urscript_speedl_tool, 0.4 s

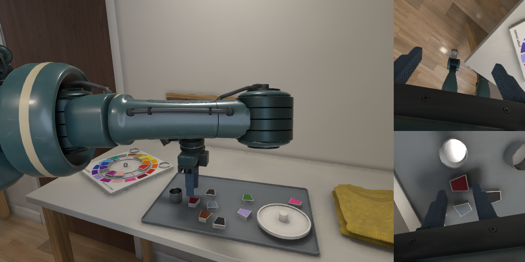R -20 391 650, -1 100 -1, 25 1 97, 39. L -614 229 836, 0 100 0, 100 0 3, 110. Base. Camera 450, -1 32 95, 100 2 0

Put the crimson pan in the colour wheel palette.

speedl(in_tool([-0.005, -0.004, 0.059, -0.01, -0.02, 0.04]), a=5) # right
rq_move(164) # right
speedl(in_tool([0.000, 0.000, 0.000, 0.00, 0.00, 0.00]), a=5) # left
rq_move(0) # left
set_base([0.000, 0.000, 0.000])
